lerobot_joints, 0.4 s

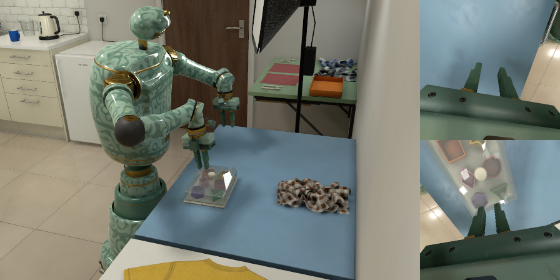R joints 91 64 -94 136 102 -101 26, 385 -252 920, 16 -3 -99, 97 -20 16, 19. L joints 62 38 -60 128 118 -139 28, 395 145 920, 10 -2 -100, -97 22 -10, 33. Torso joints 300. Base. Camera 746 -1507 1638, -23 87 -43, 97 25 -2
{"right_j1.pos": 91.3, "right_j2.pos": 63.7, "right_j3.pos": -93.9, "right_j4.pos": 135.6, "right_j5.pos": 102.1, "right_j6.pos": -101.5, "right_j7.pos": 26.4, "right_grip.pos": 17, "left_j1.pos": 62.4, "left_j2.pos": 37.5, "left_j3.pos": -60.5, "left_j4.pos": 127.7, "left_j5.pos": 117.6, "left_j6.pos": -139.2, "left_j7.pos": 27.8, "left_grip.pos": 30, "t1.pos": 300.3, "forward.pos": 0.0, "left.pos": 0.0, "turn_left.pos": 0.0}

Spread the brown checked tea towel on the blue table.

{"right_j1.pos": 91.3, "right_j2.pos": 63.6, "right_j3.pos": -93.9, "right_j4.pos": 135.5, "right_j5.pos": 102.2, "right_j6.pos": -101.5, "right_j7.pos": 26.5, "right_grip.pos": 17, "left_j1.pos": 62.4, "left_j2.pos": 37.6, "left_j3.pos": -60.4, "left_j4.pos": 127.6, "left_j5.pos": 117.8, "left_j6.pos": -139.2, "left_j7.pos": 27.8, "left_grip.pos": 30, "t1.pos": 300.3, "forward.pos": 41.7, "left.pos": -64.9, "turn_left.pos": -2.4}
